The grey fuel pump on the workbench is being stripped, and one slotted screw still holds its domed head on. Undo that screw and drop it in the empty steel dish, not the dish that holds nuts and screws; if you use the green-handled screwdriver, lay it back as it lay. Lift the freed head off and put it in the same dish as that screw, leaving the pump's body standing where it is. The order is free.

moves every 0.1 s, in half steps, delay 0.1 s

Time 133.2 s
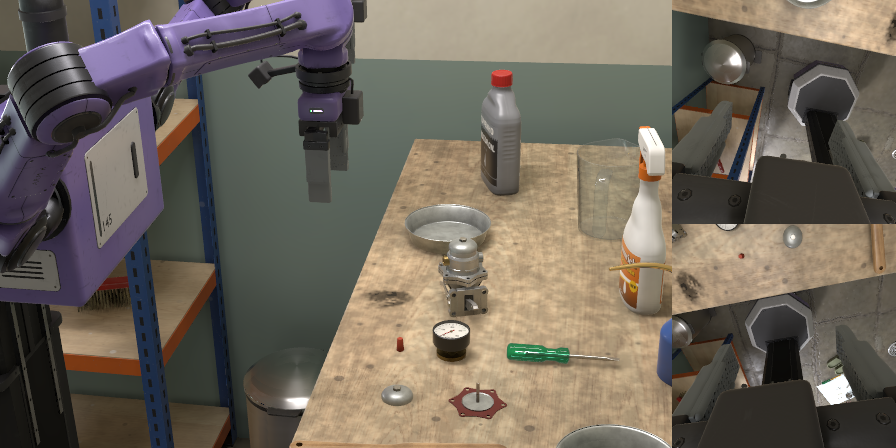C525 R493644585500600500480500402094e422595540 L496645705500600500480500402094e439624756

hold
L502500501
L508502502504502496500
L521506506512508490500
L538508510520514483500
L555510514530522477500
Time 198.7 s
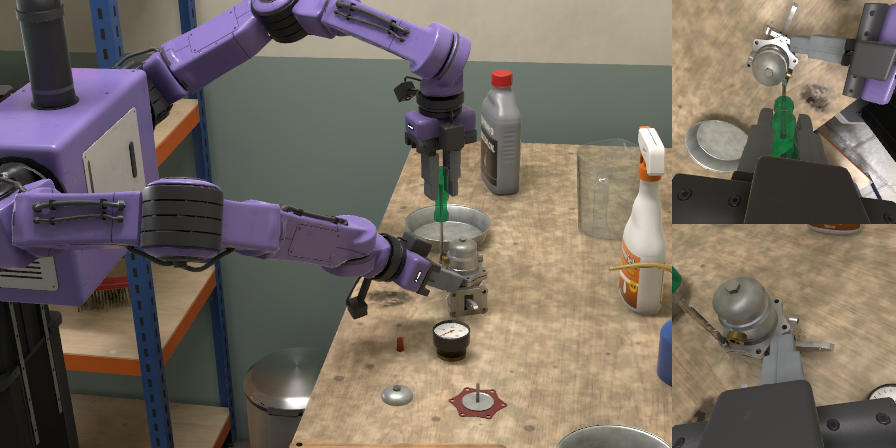C525 R538704625573553542550499414000e452636543 L533673638501600500413501451023e475614698

L503504499499350502500
L503504499499352502500
L503504499499352502500e480470468
L504504497502350501500
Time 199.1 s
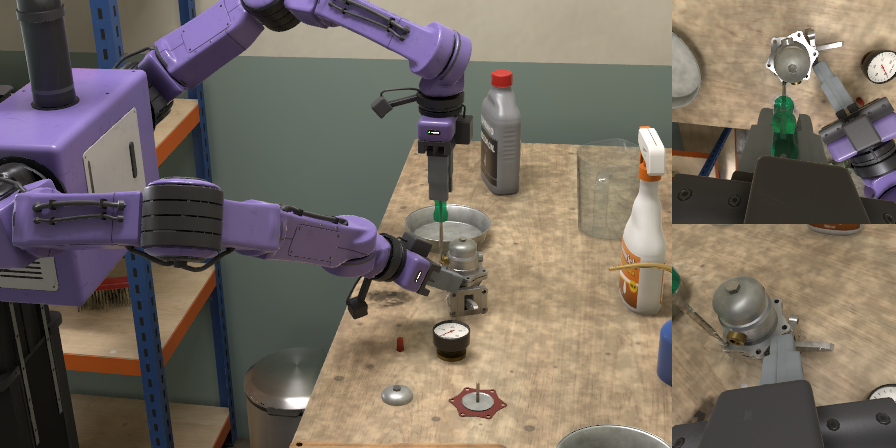C525 R538704625573553542550499414000e452636543 L533673638500600500484500401023e472608694

L504504497502350501500e480476463
L504504497500350500500
L504504500500350500500
L504504500500350500500
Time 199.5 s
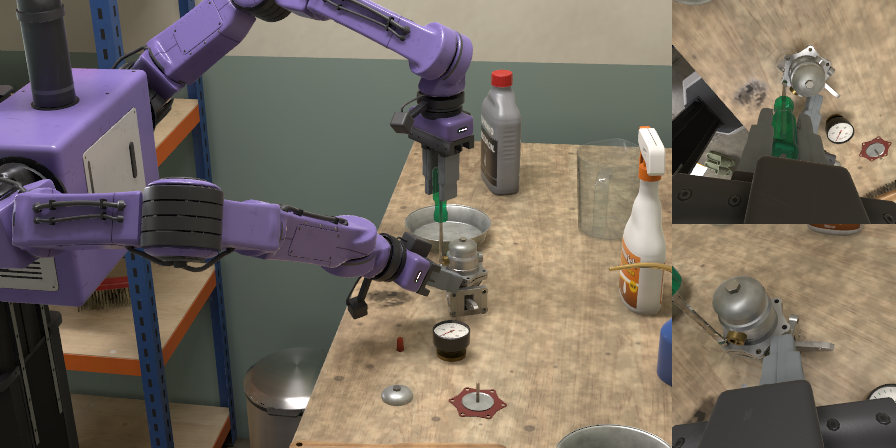C525 R538704625573553542550499414000e452636543 L533673638500600500567500426023e468603688

L505504498500350500500e479484458
L505504498500360500500
L504504500500400500500
L504504500
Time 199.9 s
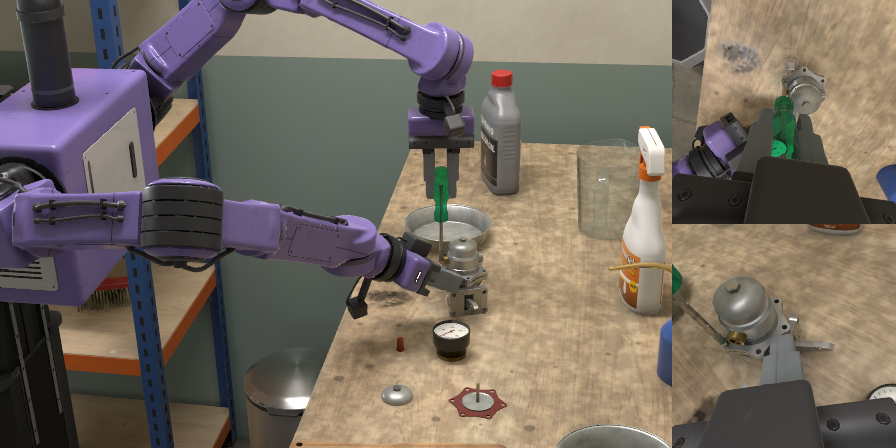C525 R538704625573553542550499414000e452636543 L533673638500600500600500506023e464600681

hold
hold
hold
L504498500
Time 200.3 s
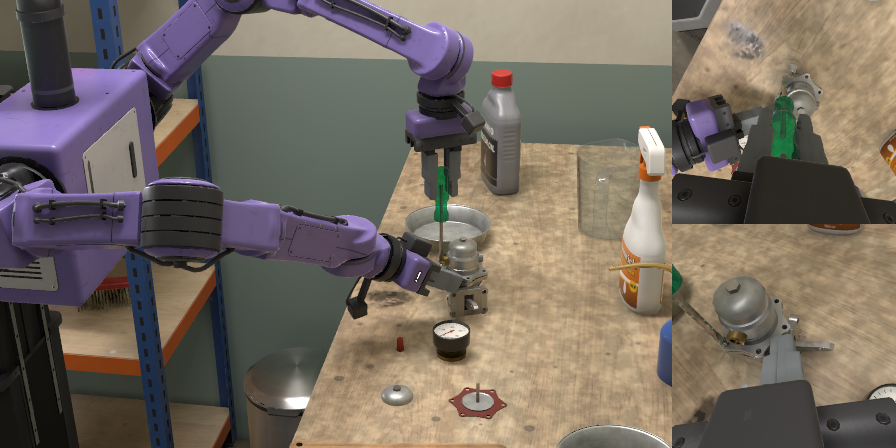C525 R538704625573553542550499414000e452636543 L533673638500600499596500528023e463599679

L504492500500508500500
L503492499500550500500
L503494499500598500500
L503500499502634501500e523516539
L504502500500646500500
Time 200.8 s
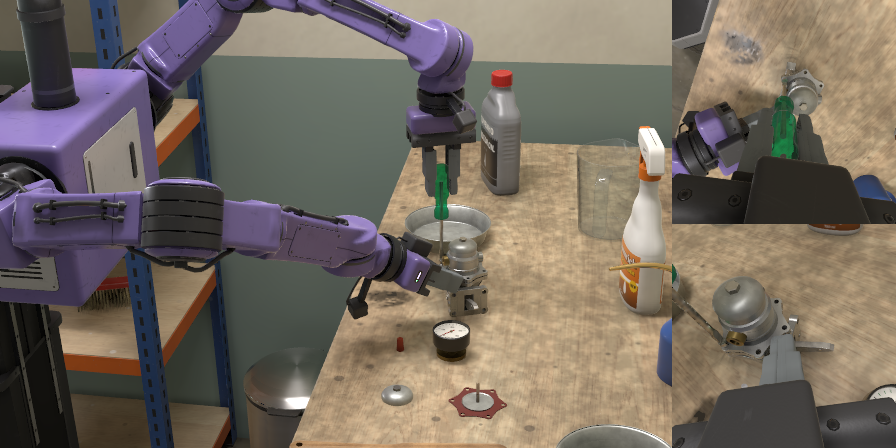C525 R538704625573553542550500414000e452636543 L533672638500600500600500504023e463599681

L504502500500650500500
L502502501499650502500
L502502501502650501500e524528537
L502502501500648500500
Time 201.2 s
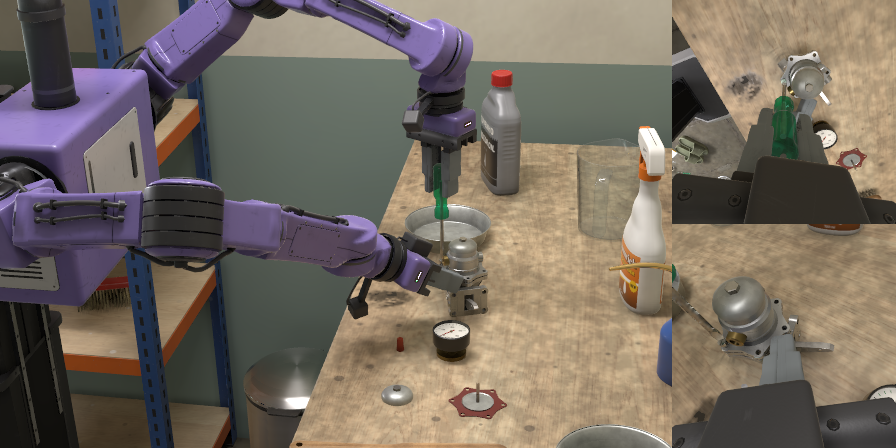C525 R538704625573553542550499414000e452636543 L533672638500600500566500425023e468603687

L504502500500648500500
L504502500499650502500e524534532
L504502500502650501500
L504502500500650500500
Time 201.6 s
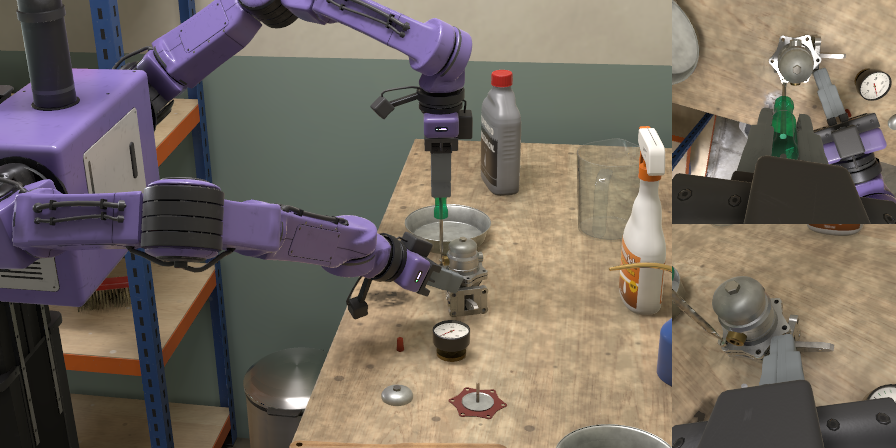C525 R538704625573553542550499414000e452636543 L533672638500600500483500401023e472608693

L504502500500650500500e520536523
L504504500500650500500
L504504500500650500500e521542522
L504502500500650500500
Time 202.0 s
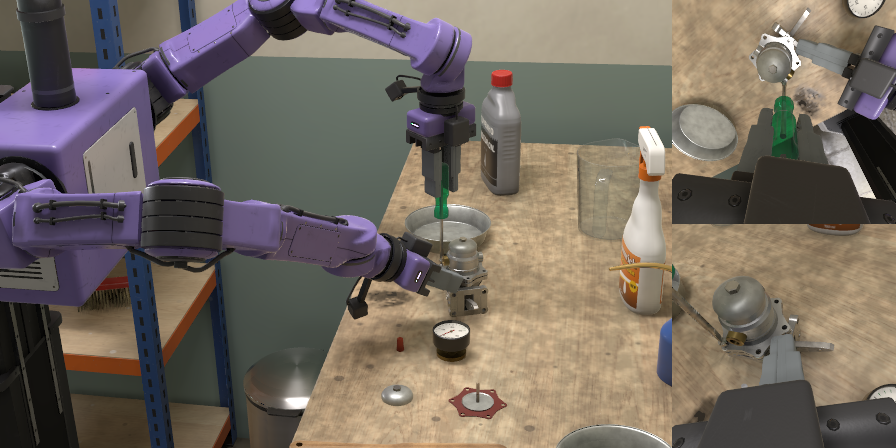C525 R538704625573553542550499414000e452636543 L533672638500600500412500452023e475614698

L504502500500650500500
L503502499500650500500e516540513
L503502499500648500500
L503502499500648500500
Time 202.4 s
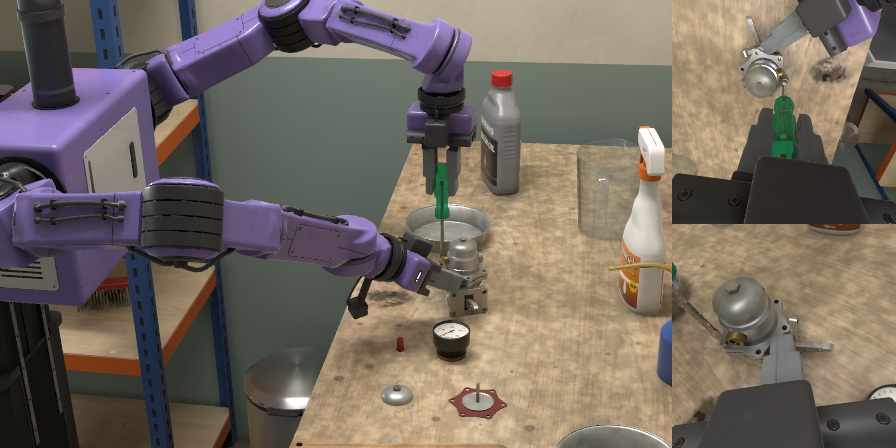C525 R538704625573553542550499414000e452636543 L534672638500600500408500539023e478620700

L505502498500650500500e513540505
L505502498500650500500
L504504497500650500500e515548501
L503504499500650500500
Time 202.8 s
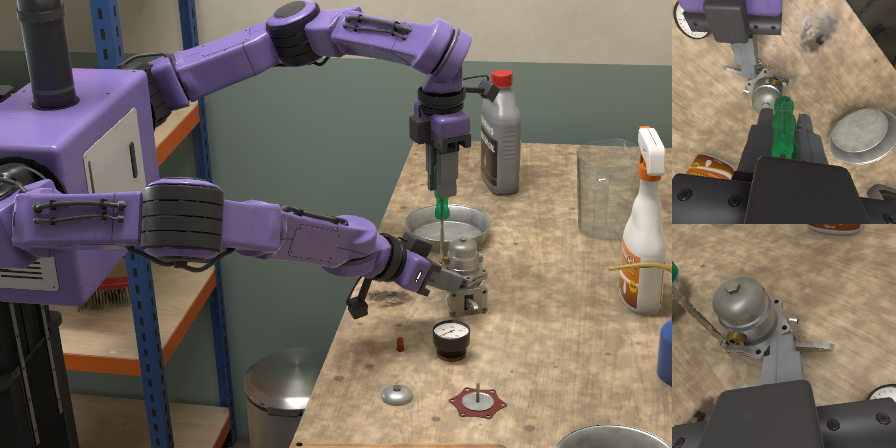C525 R538704625573553542550499414000e452636543 L534672637500600500473500596023e481627701

L503504499500650500500
L503502499500650500500e508540497
L503502499500650500500
L503502499500642500500
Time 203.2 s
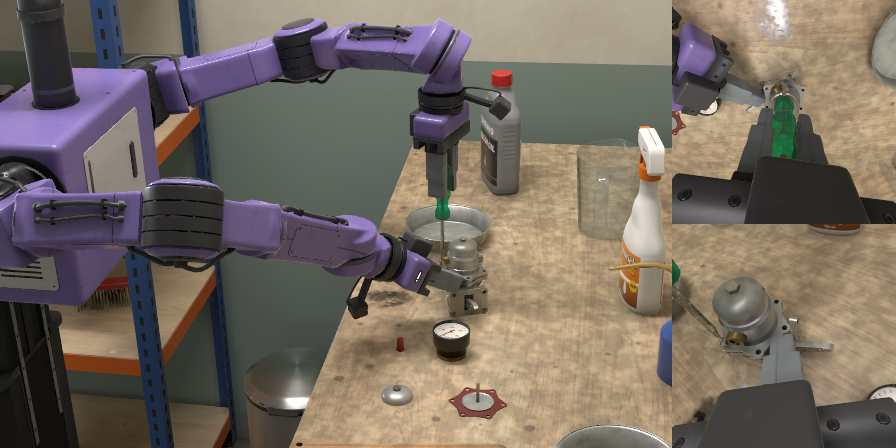C525 R538704625573553542550499414000e452636543 L534672637500600500559500581023e483634702

L503502499500600500500
hold
L503502499500516500500
hold
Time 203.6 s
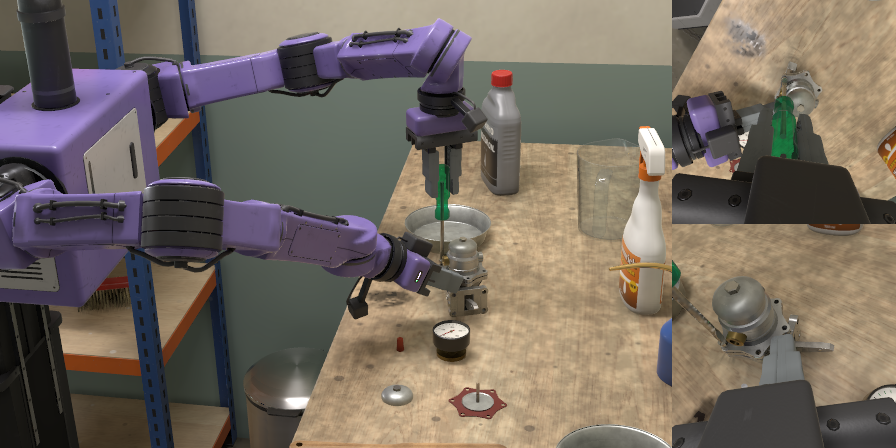C525 R538704625573553542550499414000e452636543 L534672637500600499596500528023e483639701

hold
L504508500
L504512502
L503512504
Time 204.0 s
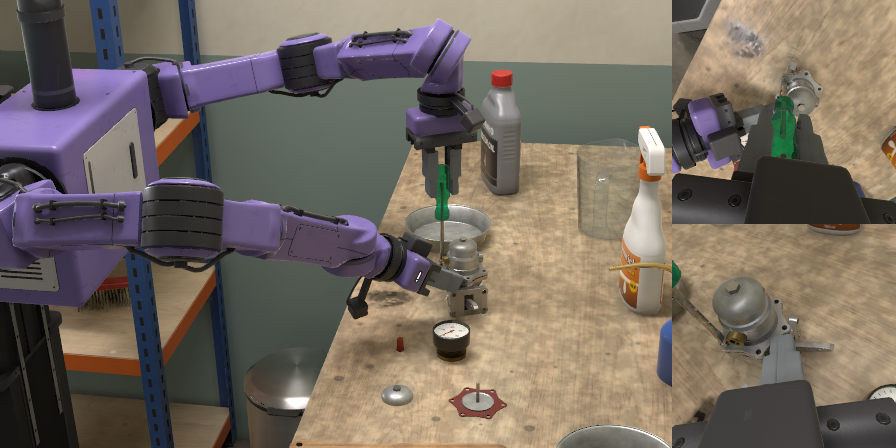C525 R538704625573553542550499414000e452636543 L534672637501600500596500527023e483639701

L501508507e501510507
L500508509
L502508510501492503500
L503508504501454503500
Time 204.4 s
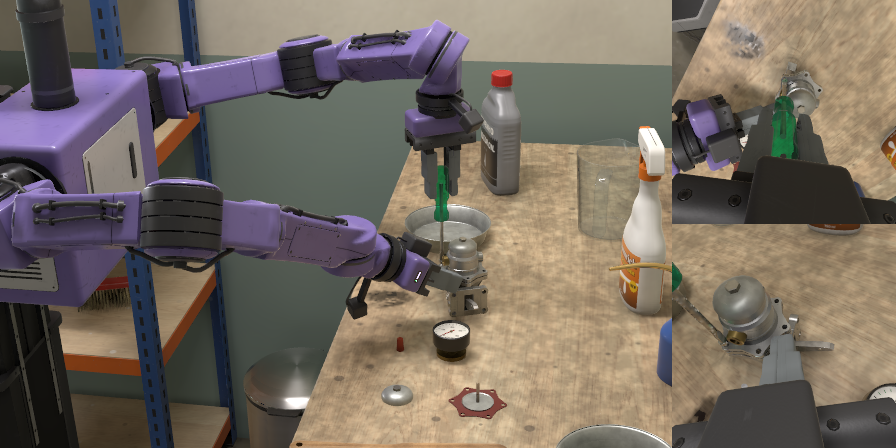C525 R538704625573553542550500414000e452636543 L533673638501600499596499527023e483640702

L505506498501408503500
L506504496504374502500e497468492
L506504496504362502500
L505504498502360501500
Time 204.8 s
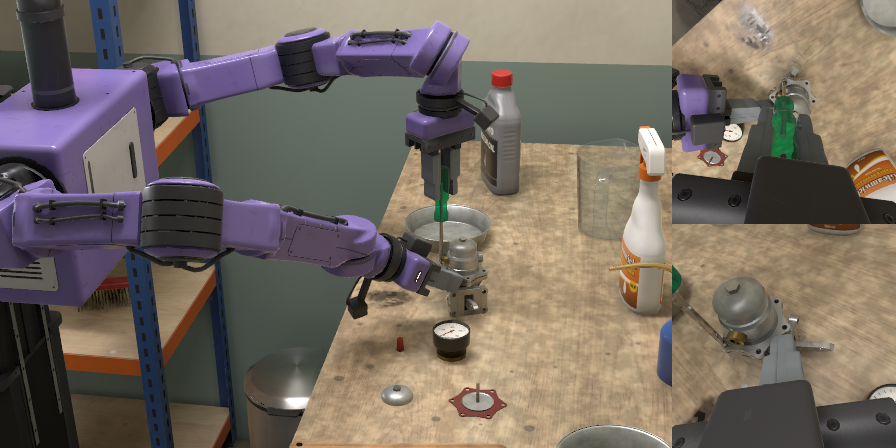C525 R538704625573553542550499414000e452636543 L533673638501600499577500564023e483637703

L504504500500360500500
L504504502500360500500e490464502
L504504502500358500500
L504504500500358500500
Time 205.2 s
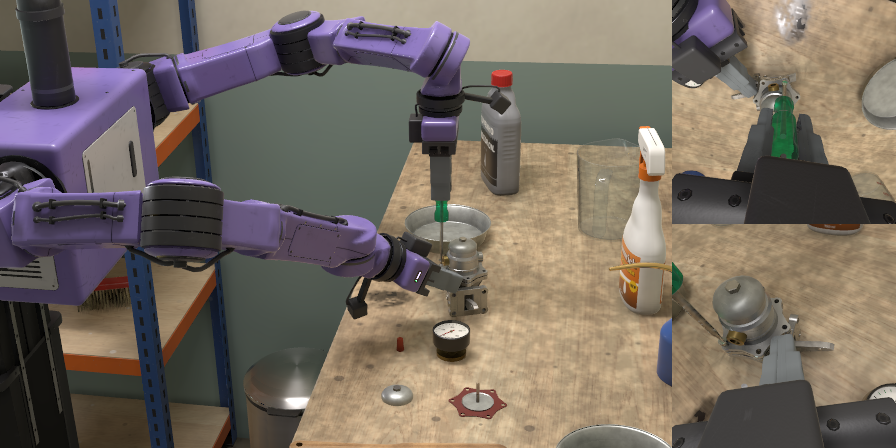C525 R538704625573553542550499414000e452636543 L533673638501600500503500600023e481630702

L504504500500360500500e489466495
L504504500500360500500
L504504502499360502500
L504504502499360502500e487464491
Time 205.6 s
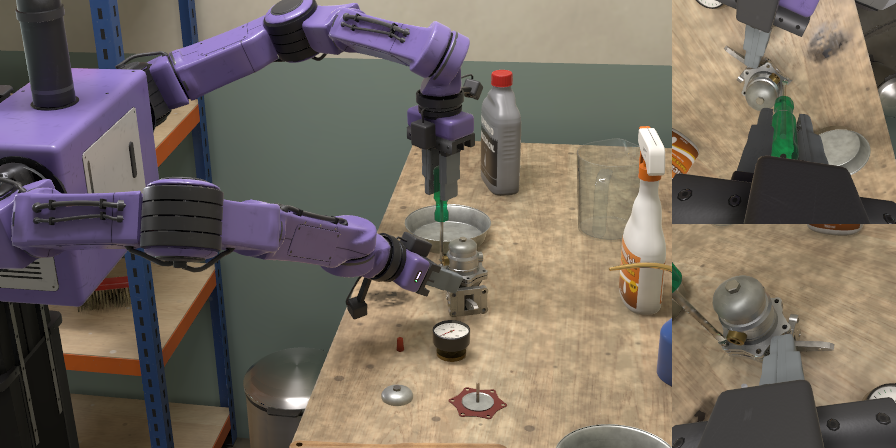C525 R538704625573553542550499414000e452636543 L533673638501600500427501569023e480624702

L504504500499360502500
L503504499502360501500e488468485
L503504499502360501500
L503504499502360501500
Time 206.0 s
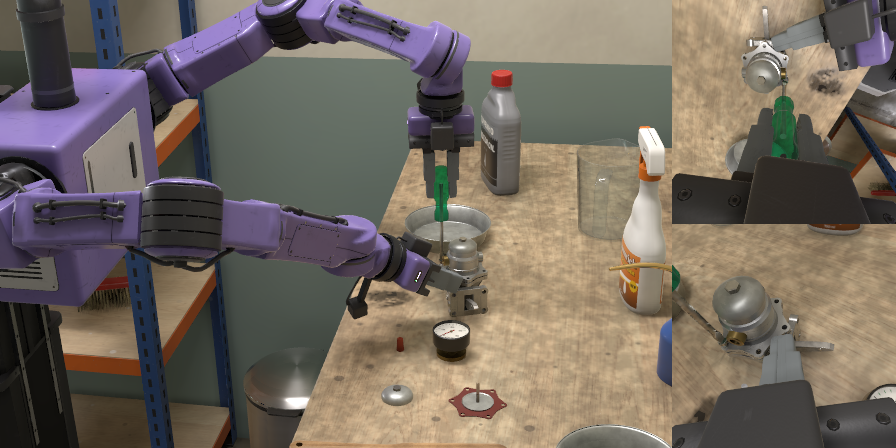C525 R538704625573553542550499414000e452636543 L533673638501600500400501491023e477617700

L503504499499360502500e483468480
L503504499499358502500
L503504499499358502500
L503504499499360502500e482470473
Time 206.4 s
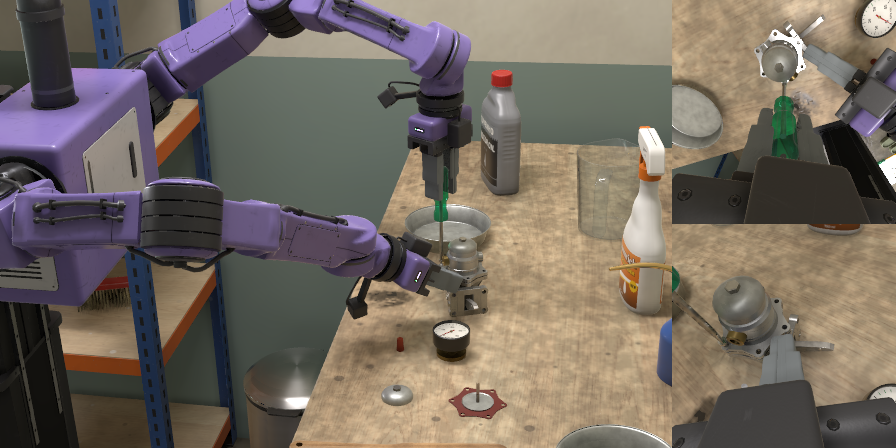C525 R538704625573553542550499414000e452636543 L533673638500600500440500420023e474612697

L503504499500360500500
L503504499502360501500e483476471
L504504500499360502500
L505504498499360502500
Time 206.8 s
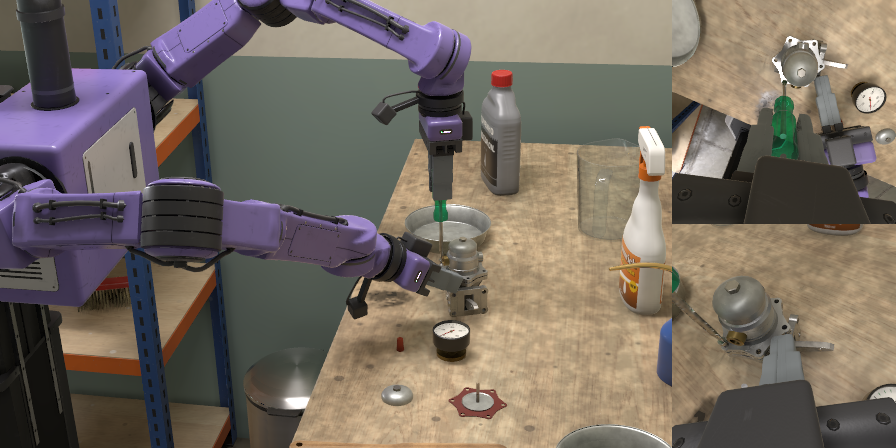C525 R538704625573553542550499414000e452636543 L533673638500600500520500402023e470606692

L505504498500368500500
L504504497502406501500
hold
hold
